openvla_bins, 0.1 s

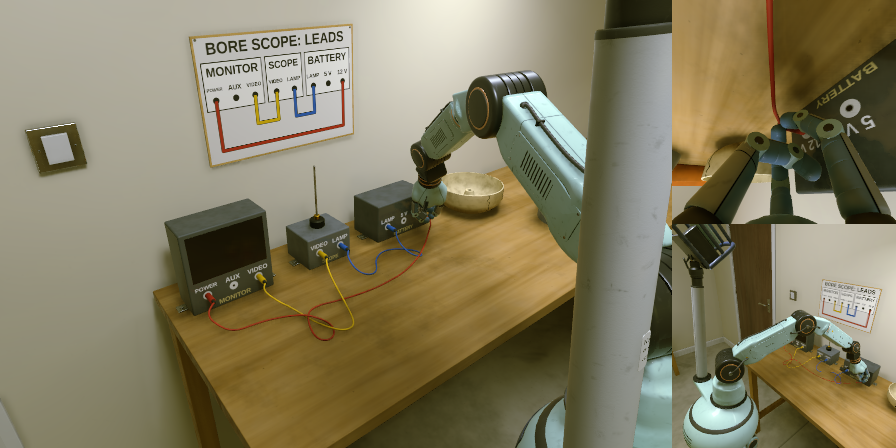R 263 -20 1301, 14 61 78, -67 -52 53, 14, tips 0 28 100, 10 -2 144, -6 -4 141. Base. Camera 629, -3 -89 -45

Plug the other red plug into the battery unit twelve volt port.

128 128 128 128 128 128 18 128 128 128 128 128 128 128 128 128 128 128 128
